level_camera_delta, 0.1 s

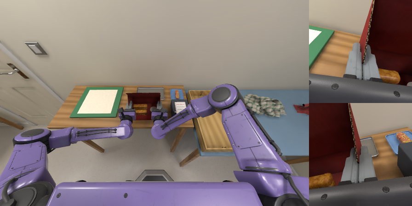R 35 551 430, 5 11 99, 100 2 -5, 5. L -166 550 432, -3 10 99, 100 -2 4, 5. Base. Head 0 52. Camera 666, 0 78 62, 100 0 0

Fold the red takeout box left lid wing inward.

R502501499501501500495 L501500499500500499495 B500500500
